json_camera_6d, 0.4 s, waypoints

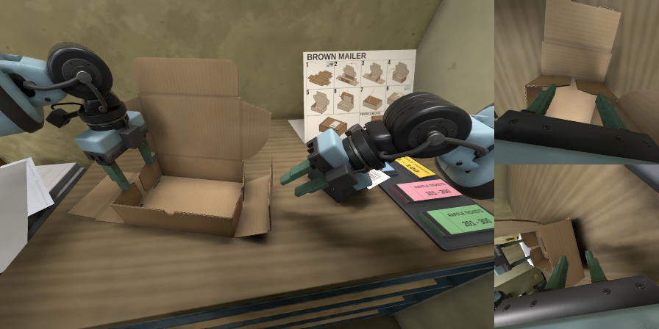R 95 42 364, -64 46 62, 74 58 34, 34. L -252 14 406, 0 75 66, 19 -65 74, 75. Base. Head -1 40. Camera 354, 0 -77 -64
{"right": {"position": [0.095, 0.042, 0.364], "rotation": [0.206, -0.677, 0.707, 0.743, 0.578, 0.337], "gripper": 0.034}, "left": {"position": [-0.252, 0.014, 0.406], "rotation": [-0.981, -0.125, 0.145, 0.192, -0.646, 0.739], "gripper": 0.075}, "base": [0.000, 0.000, 0.000], "head": [-0.017, 0.695]}

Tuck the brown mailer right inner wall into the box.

{"right": {"position": [0.055, 0.058, 0.391], "rotation": [0.265, -0.690, 0.673, 0.614, 0.660, 0.434], "gripper": 0.047}, "left": {"position": [-0.254, 0.025, 0.415], "rotation": [-0.982, -0.121, 0.145, 0.189, -0.633, 0.751], "gripper": 0.076}, "base": [0.000, 0.000, 0.000], "head": [-0.018, 0.693]}
